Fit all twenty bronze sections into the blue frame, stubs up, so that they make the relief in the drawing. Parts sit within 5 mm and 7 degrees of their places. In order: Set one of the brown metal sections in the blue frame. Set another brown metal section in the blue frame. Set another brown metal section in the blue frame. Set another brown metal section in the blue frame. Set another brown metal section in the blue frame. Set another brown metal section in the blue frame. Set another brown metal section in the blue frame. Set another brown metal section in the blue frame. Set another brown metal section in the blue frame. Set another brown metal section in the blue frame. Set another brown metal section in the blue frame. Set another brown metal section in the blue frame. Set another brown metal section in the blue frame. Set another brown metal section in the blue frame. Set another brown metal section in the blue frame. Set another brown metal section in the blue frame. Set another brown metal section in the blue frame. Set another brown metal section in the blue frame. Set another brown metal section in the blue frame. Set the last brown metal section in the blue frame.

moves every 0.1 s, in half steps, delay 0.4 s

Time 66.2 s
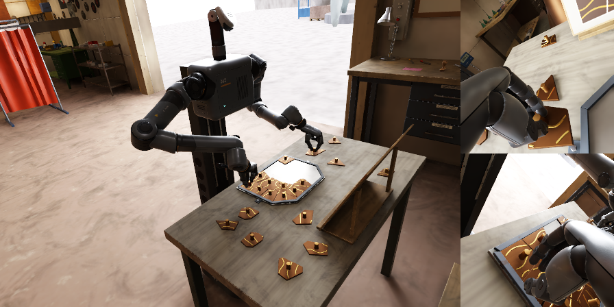C528 R501680513504600507537492592020t517528623i525565625m506565624r487540566e415595487 L591679582507600499404508525004t516466623i524445625m506446624r486458557e523637669

R445508394498492502500 L446514486498524500500e505480522
R457514413498494502500 L460526489500518502500
R468518435500494502500 L476534493500512502500
R481516461 L488530496
R493510482 L494522500500502500500
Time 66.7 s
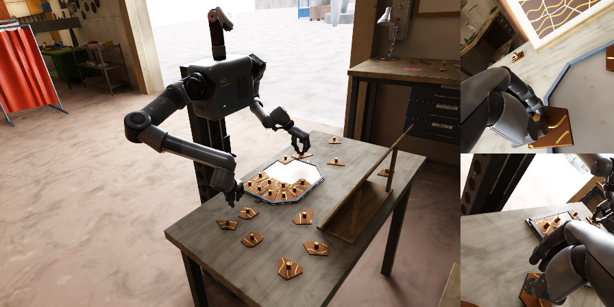C528 R485680482503600507530492595020t517528623i525565625m506565624r487540566e413590487 L574680577507600496414508550004t516466623i524445625m506446624r486458557e522631677

R496506494 L498512500
hold
hold
hold
R500516500 L500500500502496500500
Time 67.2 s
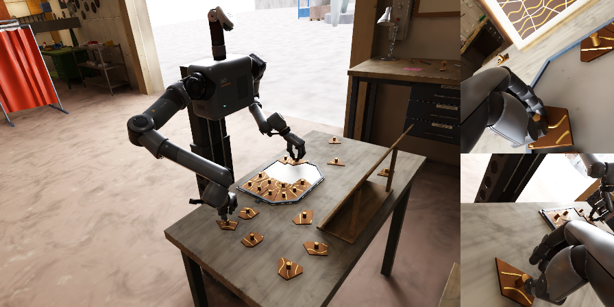C528 R480684472502600507528492596020t517528623i525565625m506565624r487540566e415593486 L570688576506600497417507555004t516466623i524445625m506446624r486458557e521631677

R500532500t500502500i500497500m500498500 L498502500502494498500
R500532500t500504500i499495500m500495500 L498504500502496498500
R500524500i499494500 L500508500
R500516500498500500500t500503500i499494500m500495500 L500508502
R500510502t500503500i499494499m500495500 L502506502
Rt500503500m500495500 L502504506
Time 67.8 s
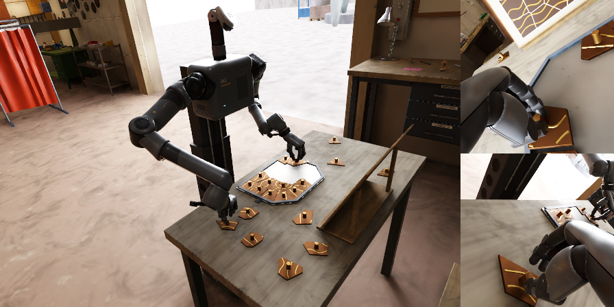C528 R480688472502600507528492596018t517529623i525564625m506564624r487540566e416596487 L570688576507600498415507553004t516466623i524445625m506446624r486458557e520632676

Rt500499500i500500499m500495500 L504502506t502487496i499509497m500504498
Rm500495500 L502500504t501496499i500503499m500501499
Rt501505499i500497499m500499499 Lt500501500i500499500m500499500
Rt501512497i499494498m500497497r500500498 Lt500501500i500499500m500499500
R500500500t501514496i499493498m500496497r500500497 Lt500501500i500498500m500498500
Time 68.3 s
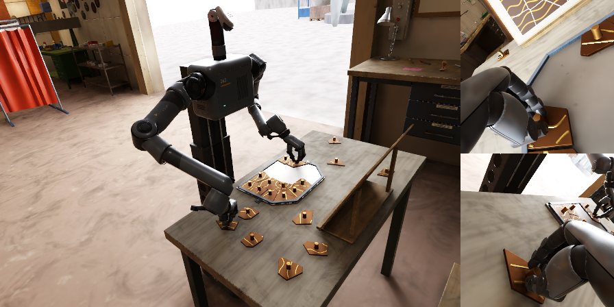C528 R480691472502600507528493596008t517532624i524557625m506556625r487540566e417598487 L570690577507600498415507552004t516466623i524445625m506446624r486458557e520632676

R500500500 Lt500502500i500498500m500497500
R500498500i499493498r500500497 L500498500t500505500i501493499m500493500r500501502
R502486502r500500497e498484496 L500488500t500506500i501492499m500493500r500501505
R504470506500498500500r500500497 L500476500t501502500i501494500m500494501r500502506
R511452518500494500500t502513496i499491497r500500497 L500466502t501499500i500498500r500501506
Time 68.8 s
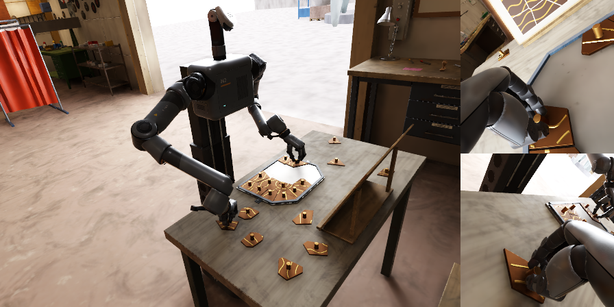C528 R480692472502600507528493596005t517534623i524557624m506554623r487540564e417598487 L571690577507600498415507552009t516468623i524442625m506443624r486458557e520632676

R521444537500490500500t502512496i499492497 L504460502r500501505
R538452563500484500500t502514496i499491497m500495498r500501497 L516466500500504500500
R554470584500478500500t502516495 L528478499500508500500r500500502
R563484598500472500500t502517494i499490496m500494497 L540490497500512500500
R569494608502470500500i499488496m500493497r500501499 L548498497500514500500e554492508
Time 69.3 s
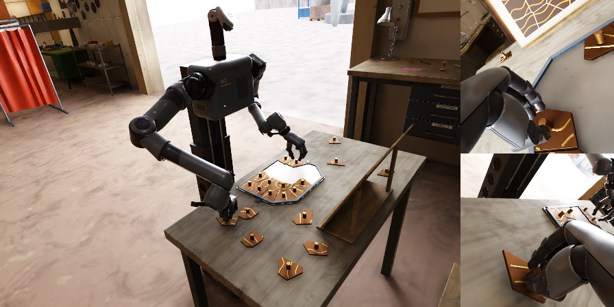C528 R482684474502600506525493597004t516534623i524557625m506554624r487540560e415592486 L571684577507600498415507552021t517472623i525434625m506435625r487460564e520631677

R571498610502470500500 L554500498500516500500
R571498612500470500500e564550490 L556500498498516500500
R569498612500470500500e576552492 L558500498498516500500
R569496612500470498500e586554499 L558500498500518500500
R569496610500470498500 L556500496500518500500
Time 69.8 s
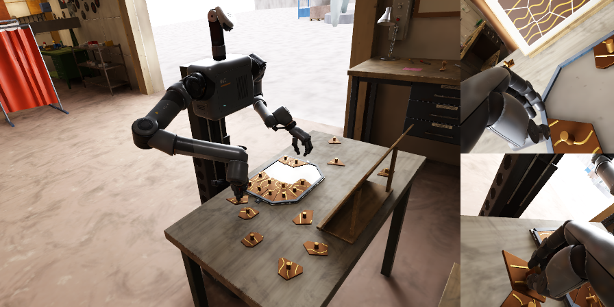C528 R498679500500600507501493600003t516535623i524557625m506553624r487542557e423600484 L581680576506600498421507561020t517471624i525435625m506435625r487460566e532629678

R571498612500470500500 L556500496498516500500
R569498612502470500500t503517494i499488495m500495498r500501500 L556500496498516500500
R569496612502470498500 L558500498500516500500
R569498610500470498500 L556500498500516500500
R569498610500470498500 L556500498500518500500
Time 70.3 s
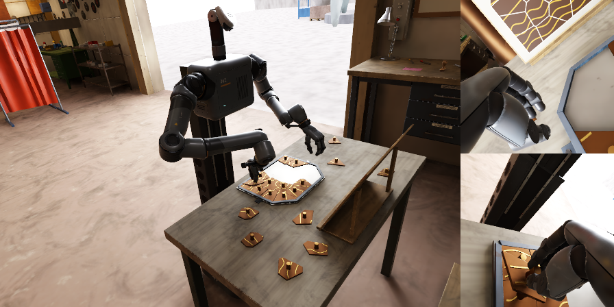C528 R517679530498600506472493596003t516535623i524557625m506552624r487542557e449614485 L596680575505600496432507573020t517471623i525435625m506435625r487460567e548624679

R561504600500474500500 L554504498498516500500
R553512588500478498500 L550508497498514500500
R538522565500482498500 L542510497500512500500
R525528541500488498500 L530512497500510500500
R511528520 L516512498
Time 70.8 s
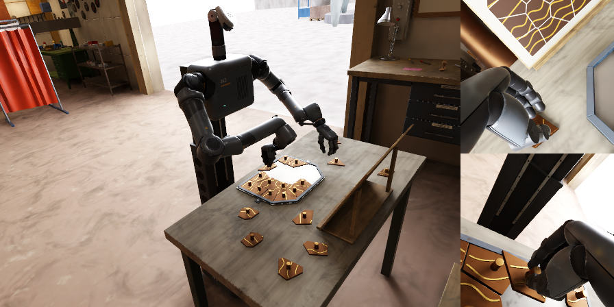C528 R536679561496600506446493584003t516535623i524557625m506552624r486543557e481622498 L612680574504600495444507583020t517471623i525435625m506435625r487460567e564616678

R504522506 L506510498
R498512500 L502506498
hold
hold
hold
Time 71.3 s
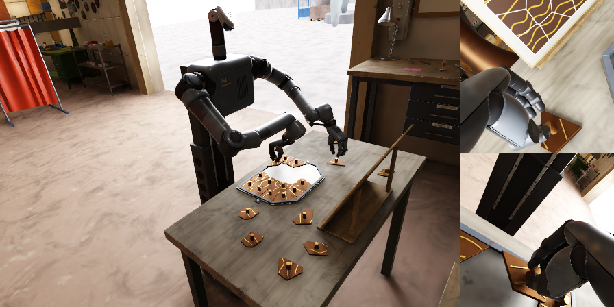C528 R544686574495600505437493577003t516535623i524557625m506552624r486543557e492624509 L621683574503600494451507587020t517471623i525435625m506435625r487460567e570613675

R504498498506508504500i499487495m500496498 L498514500
R504498496510514508500 L498528500t500497500i500503500m500503500
R502500496506510506500 L498530500t500495500i500505500m500505500
R500502498 L498524500m500505500
R500504500 L500516500t500496500i500505500m500506500
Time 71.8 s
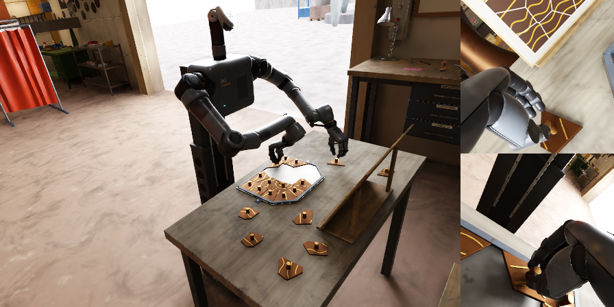C528 R544687574495600506437493578003t516535623i524557625m506552624r486543557e491625509 L621684574503600494451507587020t517471624i525435625m506435625r487460567e570614675

R500508502 L500510500t500501500i500505500m500506500
R500508502 Li500505500m500506500
R500508502 Li499505500m500501499
R500504504 Lt500498500i500501500m500502499
R500500506 Lt501490498i500503499m500504498r500500499
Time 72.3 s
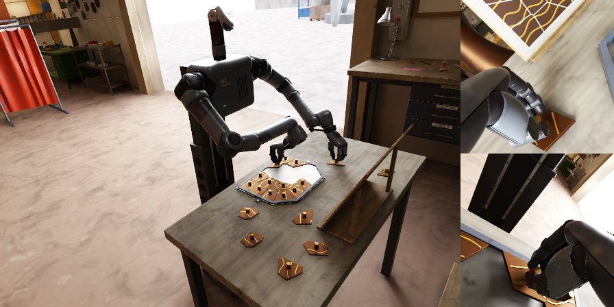C528 R544688573492599510442488581003t516535623i524557625m506552624r486543557e490626509 L621691574503600494451507587009t517467624i525441625m506442625r487460567e569617673

R500500506 Lt501485495i500505497m500507497r500500497
R500500506t502513496i499490496m500498499 Lt501486496
Rt501504499i500497499m500499500 Li499507498m500508497r500500497
R500498500t500499500i500501500m500501500 Lr500500497
Rt500499500i500501500m500501500 Lr500500497
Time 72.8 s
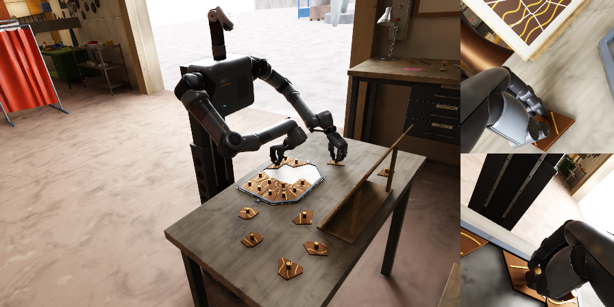C528 R544690575492599510442488581003t516535623i524557625m506552624r486543557e491626510 L621691574503600494451507587006t517467624i524444625m506445625r487460566e569617673

Rt500499500i500502500m500502500 L500500500500502500500t501487496r500500497
Rt500498500i500502500m500503500
R500496498t500494500i501506500m500508500r500499501 L500496500500500500500r500499497
R500488498t500494500m500511500r500499505 L498486500
R498478498t500497500m500508500r500497507 L498470498500498500500
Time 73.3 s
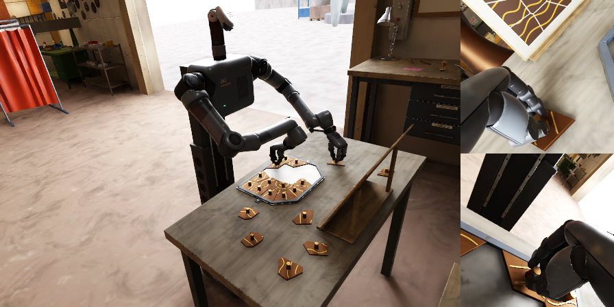C528 R544690575492599510442488581007t516533623i525559625m506554624r486543557e491626511 L621691574503600494451507587005t517466624i524445625m506445625r487460561e569617673

R498468496500502500500t500501500r500498507 L492454494500492500500m500507497r500499499
R498462488500506500500r500499505 L482444485500486500500t501486495
R495468466500516500500 L469454477500476500500t502484495i499507497m500508496r500499499
R492478438500526500500 L461468469500468500500t502482494i499508496m500509495r500499499
R489490410500538500500i500500499r500500501e430490442 L455484461500462500500t502482494i499509496
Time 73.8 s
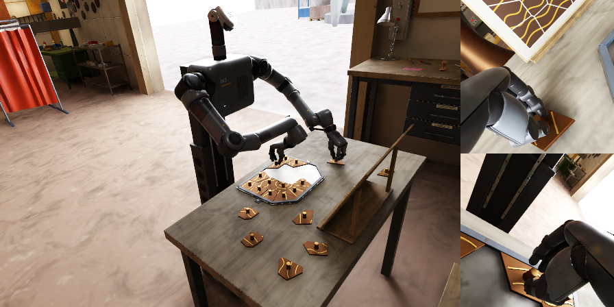C528 R544686575492599510443488581021t516527623i525565625m506565624r487540563e490625509 L621687574503600494450507587005t517466624i524445625m506445625r487459558e569615675

R489498388500550500500 L451494457502458500500
R488502372500556500500 L449496456502456500500i499508497
R488500368500558500500 L449496456500456498500
R488500370498558500500 L447498458500456498500e460552433
R488500370498558500500 L447500458500456500500
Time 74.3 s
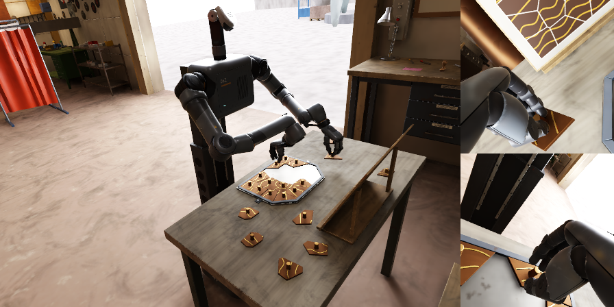C528 R543680559496599511464488593020t516529623i525565625m506565624r487540566e475623496 L612679566504600495428507569004t517466623i524445624m506446625r486457556e557631668

R488502370498558500500 L449500458500458502500
R488502368498558502500 L449498456500458502500
R488502368500558502500 L449498456502456500500
R488500368500558500500 L449500458502456500500e470520417
R488500368498558500500 L453506463500462500500e486512430
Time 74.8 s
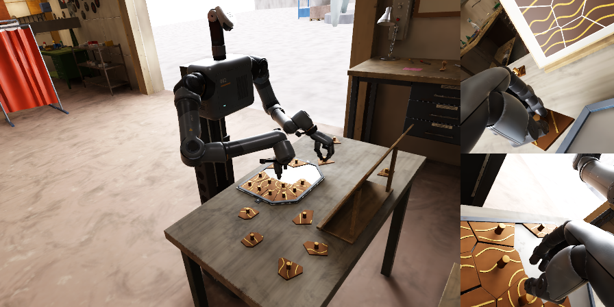C528 R540680523502599511518489598020t516529623i525565624m506565624r487540567e450618487 L598679555507600497406507533004t517466623i524445624m506445625r486457556e546645649

R488500370498558502500 L461514469500468500500e498504442
R490500372498558502500 L471524477502476502500e497502458
R490500370498558500500 L480532485500484502500
R488502372498558500500e492486494 L490530492500492500500
R488502368498560502500 L496524498
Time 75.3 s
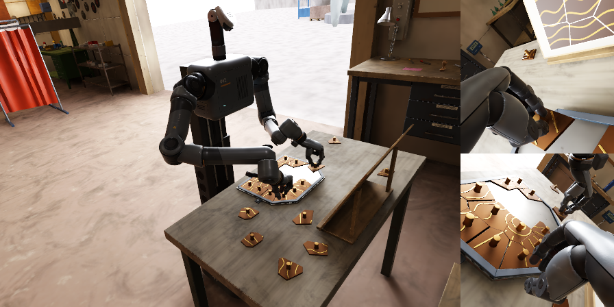C528 R537680486506600508567490573020t516529623i525565624m506565624r487540567e437613486 L585680544507600500400507495004t517466623i524445624m506445625r486457556e540649629

R490500368498558502500 L500512500
R492500370498558502500
R492504376498556502500
R491508384498552502500
R493512404498544502500
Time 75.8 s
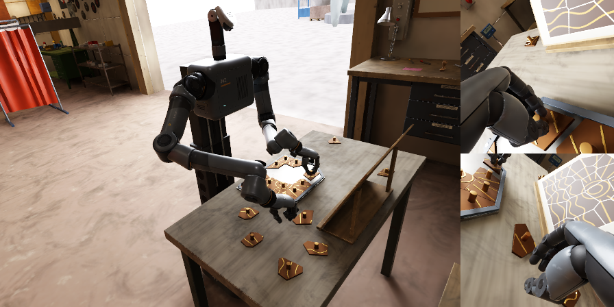C528 R534680449508600503596492526020t516529623i525565624m506565624r487540567e436610484 L581687541507600501402507484004t517466623i524445624m506445625r486457556e538649625

R496516430498532502500
R499514458496520502500
R503510482
R502506496498502500500
hold
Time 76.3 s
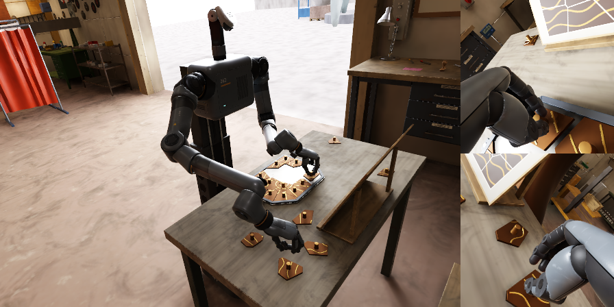C528 R531682418507600500597493479020t516529623i525565624m506565624r487540567e446611483 L581687541507600501401507484004t517466623i524445624m506445625r486457556e538649625

hold
R500516502 L500500498502500500500
R500530500t500503500i500499500m500498500 L500502498
R500530500t500505500i500496500m500495500 L500504498
R502522500 L500506500
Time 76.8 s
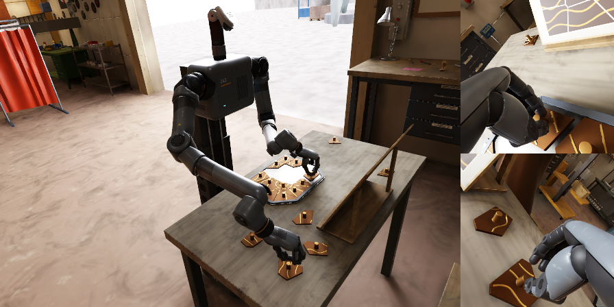C528 R531684414507600498596493473020t516529623i525565624m506565624r487540567e448611483 L581687541507600501401507484004t517466623i524445624m506445625r486457556e538649625

R500516502t500499500i500496500m500495500 L498506500
R500510502i500496500m500495500 L498506500
R500506500i500496500m500495500 L500504498
Ri500496500m500495500 L502504496
Ri500496500m500495500 L502502492
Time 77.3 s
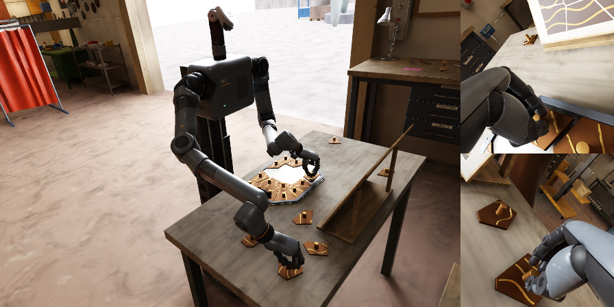C528 R531690414507600498596493473013t516532624i525562624m506561624r487540567e452614484 L581689541507600502401507485004t517466623i524445624m506445625r486457556e538649625

Ri500496500m500496500 L500500490
Rt501505499i500499499m500499499 L500498488
Rt501511497i500497498m500497497r500500497 L502500490t501486496i500506498m500507497
Rt502514496i500496498m500495497 L502500496500500498500t500495499i500502499m500502499
R500496500i500495498r500500497 L500498500t500501500i500499500m500499500
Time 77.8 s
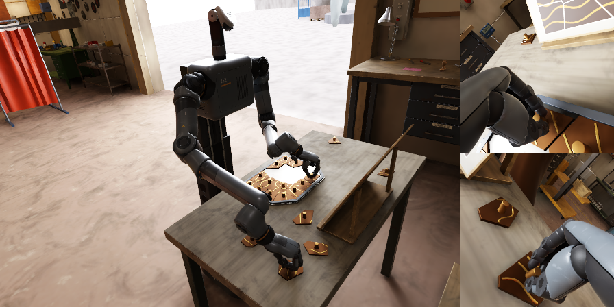C528 R531691414507600498596493473009t516530624i524557625m506554625r487540567e453614484 L581690540507600502401507484004t517466623i524445624m506446625r486457556e539649623

R500484502t501511497i500494498r500500497 Lt500501500i500499500m500499500
R502468506500498500500t501511497i499493498r500500497 Lt500502500i500498500m500498500
R501452522500490500500t501513496i499492497m500495497r500500497e462480489 Lt500502500i500498500m500498500
R503442542500478498500t501515496i499491497m500494497r500500497 L498496502t500505499i501493500m500493499r500501502
R502454570500464500500t502516495 L498488502t500505500i501493500m500491499r500501505
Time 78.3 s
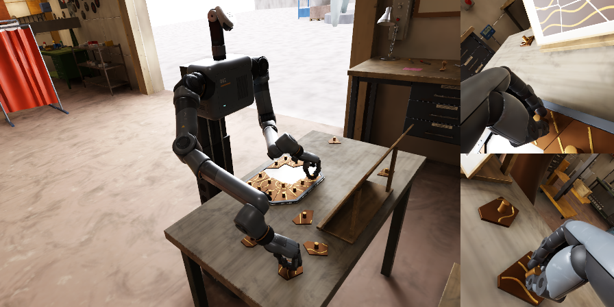C528 R531691414507600498596493473005t517533623i524557624m506552624r487540563e452614484 L582690538508600502402508484007t517468624i524444625m506444625r486457556e539649622

R503468596500452500500i499490497m500493497r500501498 L500478504t500502500m500494500r500503506
R505484614502442500500i499489496r500501498 L504466506t500499500i500497500r500502506
R506492624502436500500 L508460512r500501505
R508496630502434500500 L517466529500502500500t500499500r500500504
R508498628502434500500t501517495r500501499 L529480551500504500500e515500546
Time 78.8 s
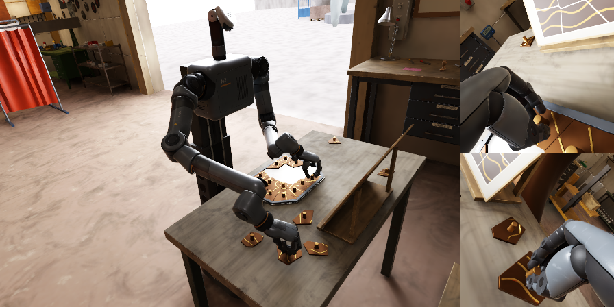C528 R531680426507600499600493493004t517534623i524557625m506552624r487540559e440610483 L581688538508600502402508485020t517473623i525437625m506436624r487458560e539649622

R508496630502432498500e506504500 L544490575500504500500e516496571
R508496630502432500500e512504498 L555498594500504500500e511490588
R508496630500434500500e520508501 L561500604500504500500e507484598
R508498632502434500500e528512501 L563500610500506500500e503476602
R508498630502434500500e538514501 L563500608500506500500e499468600
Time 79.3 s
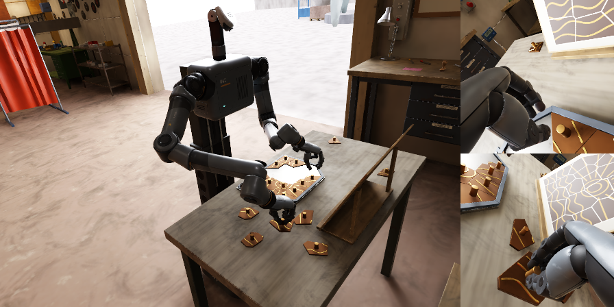C528 R533679459506600503586493550003t516534623i524556625m506551624r487542557e436611485 L586680546508600502401508486020t517472624i525435625m506435625r487460566e541649632

R508498630502432500500e546516501 L565502610500504500500e497462596
R508496628502434500500e554516504 L565502610500504500500e495456590
R508496628500434500500 L565500610500506500500e492452584
R508498628500434500500 L563500608500506500500e490448576
R508498630500436500500 L563500610500504498500e490446570
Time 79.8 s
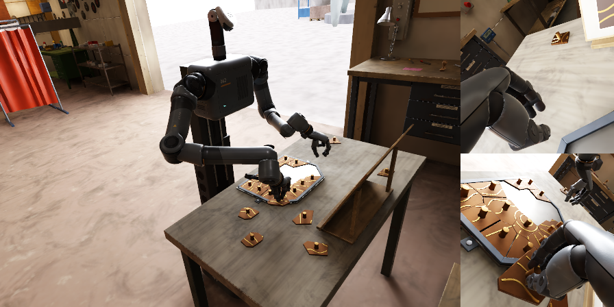C528 R535679495503600506540493591003t516534624i524556625m506551624r487542557e444614485 L603680575507600501401507491020t517472624i525435625m506435625r487460566e542642659

R508496628500436500500 L563500610500504498500e490446562
R508498626502436500500 L563502610500506500500e490448554
R507504614502442500500 L561504606e493452544
R505510600500450500500 L557508598500504498500e497458534
R504522572500462500500 L548512579500504498500
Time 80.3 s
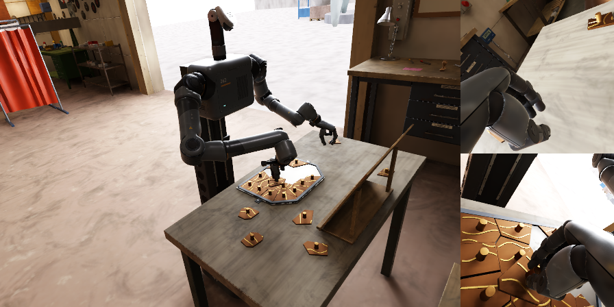C528 R537679530499600506479494598003t516534624i524556625m506551624r487542557e464619489 L621680606507600501400507497020t517472624i525435625m506435625r487460566e539627680

R501530548500476500500t502517494m500495498r500501500 L534514561
R499528524500488500500 L519512537
R500522508 L508508516
L502504504
L500502500500502500500
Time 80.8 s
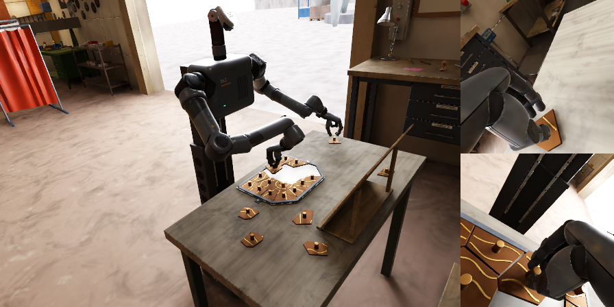C528 R538683557495600505437493577003t516534624i524556625m506551624r487542557e483623500 L635682631507600500400507501020t517472624i525435625m506435625r487460566e538617688

hold
hold
R502500498502508500500 L498514500
R504500496504514502500 L498528500t500497500i500502500m500503500
R502502498 L498530500t500495500i500505500m500506500
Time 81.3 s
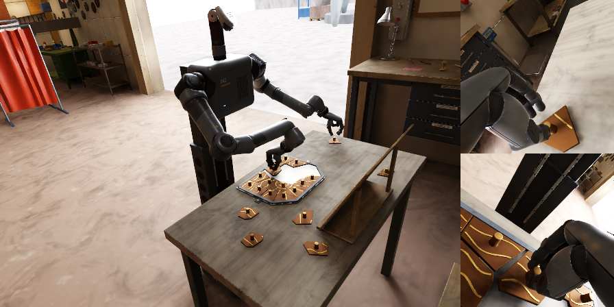C528 R538687559495600505435493576003t516534623i524556625m506551624r486543557e484623501 L637684635507600500400507502020t517472624i525435625m506435625r487460566e539617688

R500502500 L500524498t500495500
R500504502 L500518500t500495500i500505500m500506500
R500504500 L500510502t500501500i500505500m500506500
R500506500 L500504500t500501500i500505500m500506500
R500506500 Lm500501499
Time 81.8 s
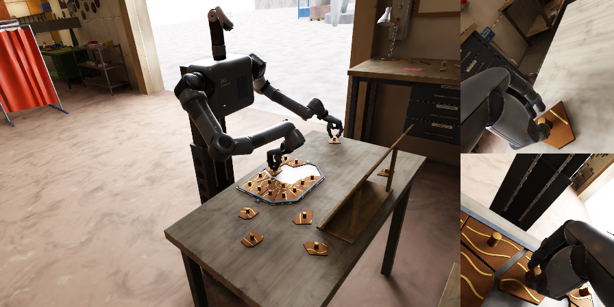C528 R539687558495600507440491579003t516534623i524556625m506551624r486543557e482624501 L637689635507600500400507502013t517468624i525438625m506439625r487460566e538620686

R498504500 Lt501491498i500502499m500502498r500500499
R494502502 Lt501483495i500504498m500505497r500500497
R490502502 Lt502482494i500506497m500507497
R490500502 Lt501487496i500506498m500506498r500500497
R490498504 Lr500500497
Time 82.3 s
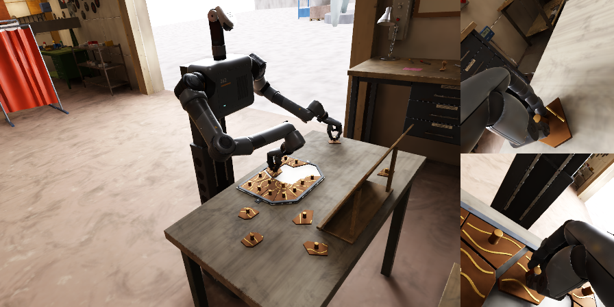C528 R539689558495600507440491579003t516534623i524556625m506551624r486543557e482625502 L637691635507600500400507502008t517468624i524443625m506444625r487460566e538621685

R490500504t502513496i499491497m500496498 L500496500r500500497
Rt501504499i500497499m500499499 L500484500m500505497r500500497
R498498498t500499500i500501500m500501500 L498470498
R500498498t500499500i500501500m500501500 L490456488t501487495i499507497m500506496r500499497e504480514
Rt500498500i500501500m500502500 L481446473t501488496m500506497e502480514
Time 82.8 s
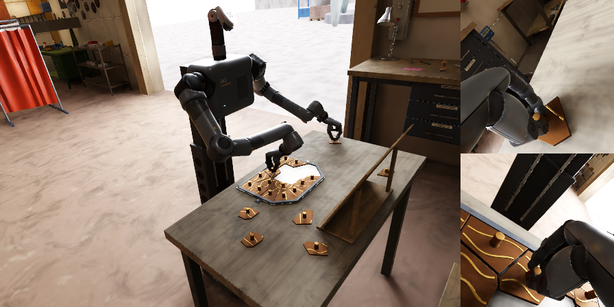C528 R537690559495600507440491579003t516534623i524556625m506552624r486543557e480625501 L637691635507600500400507502005t517465623i524442625m506445625r487460562e538621685

Rt500498500i500502500m500503500 L471452457t501486495i499508497e500494504
R498498500t500495500i501505500m500508500r500499502 L462468443t502484495m500507497r500499499e498510494
R500488500t500495500i501507499m500513500r500499505 L454484429t502483494i499509497e498522484
R500478498t500498500i500505500m500510500r500497506 L450494422m500508496r500499499e501530478
R500466494500502500500i500502500m500504500r500498506 L448498420r500499499e503532474
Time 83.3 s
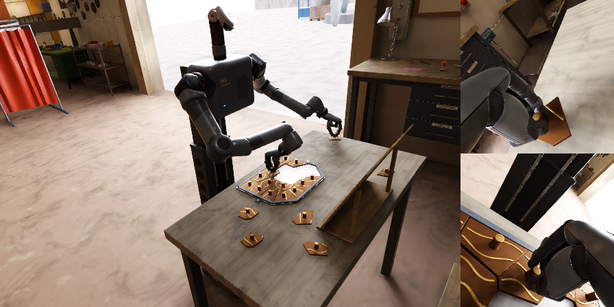C528 R536690559495600507440491579008t516532624i525559625m506554625r486543557e480625501 L635681631507600499400507502004t517465623i524443624m506445624r487459558e538617688

R502460486500506500500t501501500r500499505 L446498420e505534470
R507468466500514500500 L448496420500502500500e507534466
R512480442500524500500r500500502 L448498422e507536462
R519490415500534500500 L448498420e509536458
R525498391500542500500 L448498420e509536454
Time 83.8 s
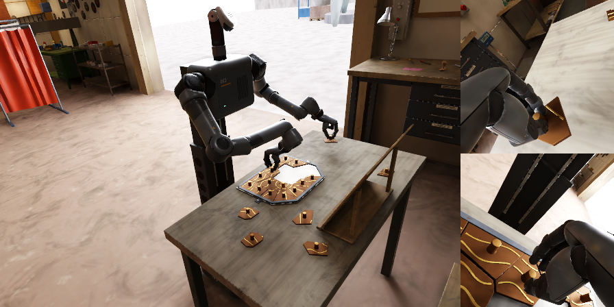C528 R537684558495600507441491580021t516528624i525566625m506566624r487540564e479623498 L622679611507600500400507502004t517464623i524442625m506445624r486458556e538625682

R530502377500548500500 L448498420e507536450
R530502371500552500500 L448498420e508536446
R530500369500552500500 L448498422e508536442
R530500371498550500500 L448498422
R532500371498552500500 L448498422500502502500
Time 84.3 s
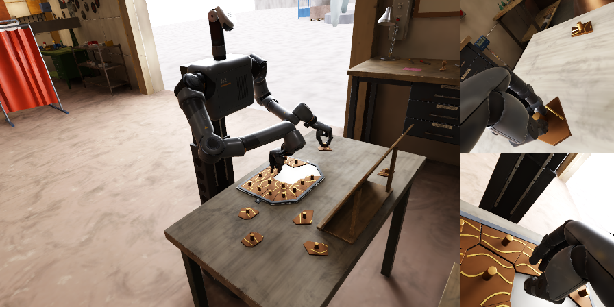C528 R542680537497600508467492594020t517528624i525565625m506565624r487540566e470619491 L608679589507600500400507502004t517464623i524442625m506445624r486457556e540635670

R532500371498552500500 L450498422
R530504375498550500500 L452504429
R527508383498546500500 L458512437498502500500e500516448
R523512405498538500500 L469524455e501508466
R518516433498528500500 L481532473e499504480
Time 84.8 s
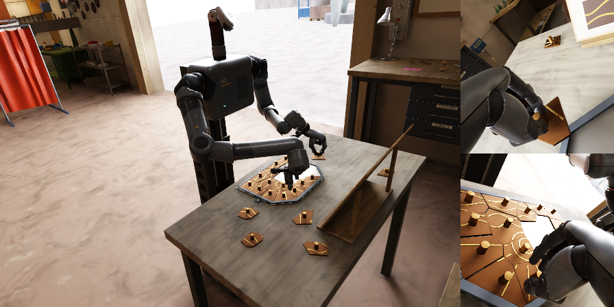C528 R551680501501600508516492598020t517528624i525565625m506565624r487540566e466616487 L594679567507600500400507503004t517464623i524442625m506445624r486457556e541645652

R511514460496518500500 L490530488
R506510484496508498500 L496522496
R502506496 L498512500
R500502500500500500500
R500500500
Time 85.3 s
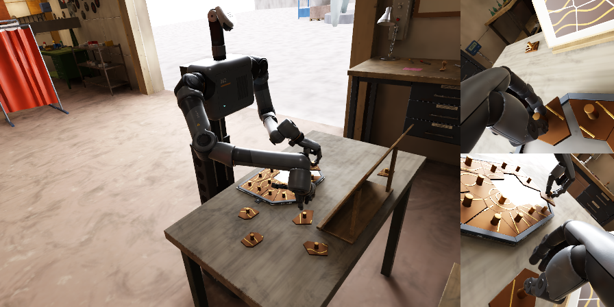C528 R557683474503600507550492587020t517528624i525565625m506565624r487540566e471614487 L585685554507600500400507504004t517464623i524442625m506445624r486457556e541647643

hold
R500502500
R500514500 L496500502502500498500
R500528500t500503500i500496500m500497500 L494502502502502496500
R500530500t500505500i499494500m500495500 L496504502
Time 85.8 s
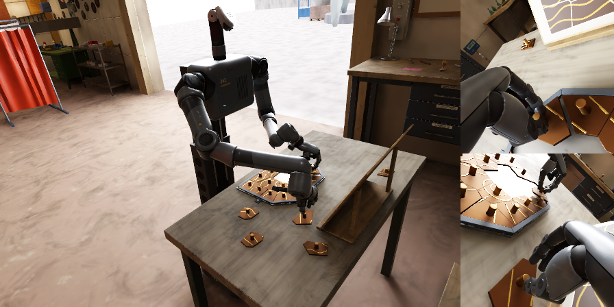C528 R557684473503600506551493586020t517528624i525565625m506565624r487540566e472614487 L585687554507600499400507504004t517464623i524442625m506445624r486457556e540647644

R500524502t500505500i499494500m500495500 L498508502
R500516502t500505500i499494500m500495500 L500508500
R500512502t500500499i499494500m500495500 L502506498i499510496m500507497
Rm500495500 L506504496
Ri500499499m500495500 L508502494
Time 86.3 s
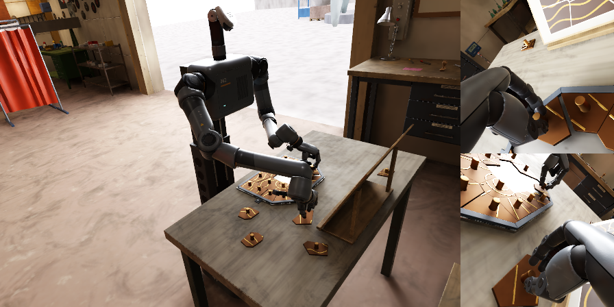C528 R557690473503600506551493586013t517532624i525561625m506561625r487540566e475615489 L585688554509600500400509505004t517464623i524442625m506445624r486457556e540647644

Rm500495500 L508500496
R498500498t501507499i499493498m500498499r500500499 L506500496t501488496i499507497m500505497
Rt501513497i499489497m500497497r500500497 L502498498t500496499i500502499m500502499
Lt500501500i500499500m500499500
Rt501513497i499489497m500496498r500500497 Lt500501500i500499500m500499500
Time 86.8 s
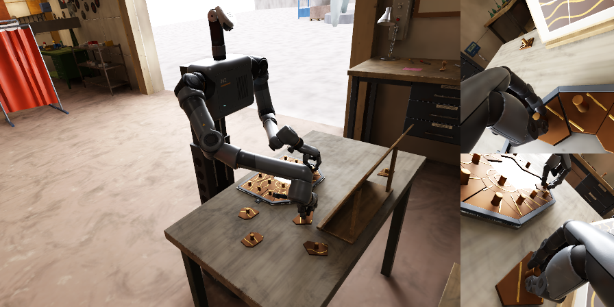C528 R557692473503600506551493586008t517531623i524557625m506554625r487540566e476616490 L586690553509600500400509505004t517464623i524443624m506445624r486457556e541647643

R500496500m500497499r500500497 Lt500502500i500499500m500498500
R500484502r500500497 Lt500502500i500498500m500498500
R502470506500502500500t502512496i499489496r500500497e478490485 L500496500t500505500i501495500m500493500r500501502
R503452518500504500500t502514495i499488495m500496498r500500497 L498486502t500505500m500491500r500501505
R505442536500504500500t502513496i499489496 L500476502t500503500m500494500r500502506
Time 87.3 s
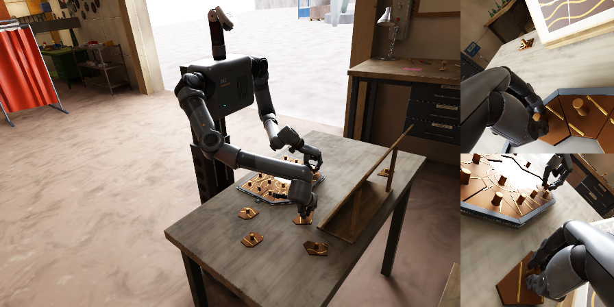C528 R557692473503600506551493586004t516533623i524556626m506552623r487540563e476616490 L587690553509600500400509505008t517466623i525441625m506443625r486457556e541647643

R512452560500508500500t503515495i499489496r500501498 L504466502m500498500r500502506
R518468583500512500500t503517494i499488495m500496498 L512460500500504500500i500499500r500501505
R519484599500516500500t503518494i499487495r500501499 L532468497500510500500r500500504
R523492607500518498500r500501499 L556478492500514500500e542490501
R523498611502518498500r500501499 L584490487500522500500
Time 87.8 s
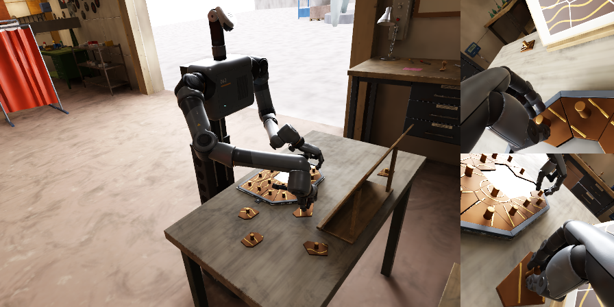C528 R558681479503600506554493584004t516533623i524556626m506552623r487540558e467614486 L587686553509600500400509505020t517471623i525436625m506434625r487459562e541648642

R523498611502516500500 L604498485500528500500
R523498611500516500500 L617500483500530500500
R523498611500516500500 L625500482498532500500
R521498609500518500500 L625500484498534500500e576462496
R523498611500518500500 L627500484500534500500
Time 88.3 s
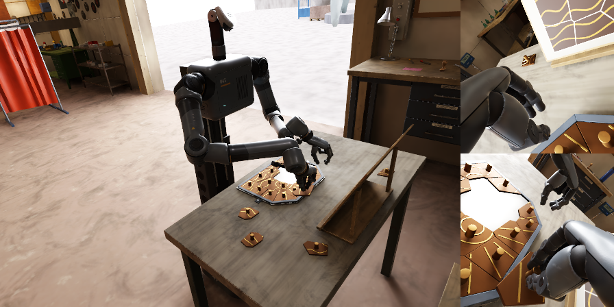C528 R564679507505600505566493575004t516534623i524556626m506552623r487542557e461620489 L602680551508600499402508519020t517472623i525435625m506435625r487460566e553644643

R523498611500516498500 L627500484500534500500
R521500609500516498500 L625502482498534500500
R519504599500516500500 L621504482498532500500
R517510587500514500500 L615506483498528500500
R512522562500510498500 L594510489498524498500
